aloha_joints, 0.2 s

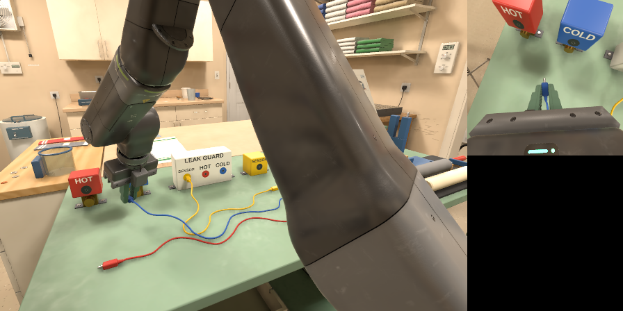R joints -40 44 78 0 33 0, 588 356 956, 32 26 -91, 63 -77 0, 13. Torso joints 471. Camera -8 189 1260, 93 -17 -33, -18 -98 0
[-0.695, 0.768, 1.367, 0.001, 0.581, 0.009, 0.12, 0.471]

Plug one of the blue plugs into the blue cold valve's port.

[-0.688, 0.798, 1.334, -0.113, 0.592, 0.235, 0.00, 0.471]
